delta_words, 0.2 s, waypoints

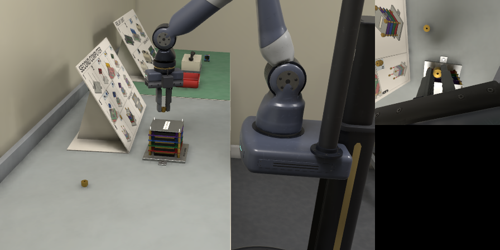R -55 487 1319, 0 100 1, 94 0 33, 17. Base. Camera 605, 2 38 92, 100 -4 0

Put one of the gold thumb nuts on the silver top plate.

R left 8 up 12 near 19 tipnear 1 ccw 23 close 5 B500500500
